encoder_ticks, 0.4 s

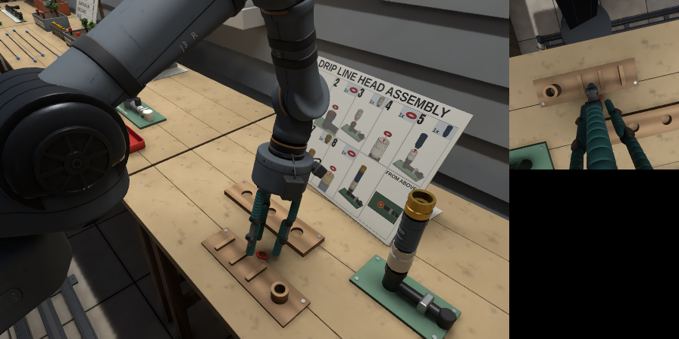R joints 49 -36 54 110 -8 37 141, 428 -173 44, -26 8 -96, -24 96 14, 46. Torso joints 824. Base. Camera 45 -420 557, 67 46 -59, 55 -83 -2
2604,1638,2662,3297,1962,2473,3650,46,824,0,0,2048

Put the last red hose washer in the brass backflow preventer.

2621,1605,2656,3347,1986,2365,3700,46,824,0,0,2048
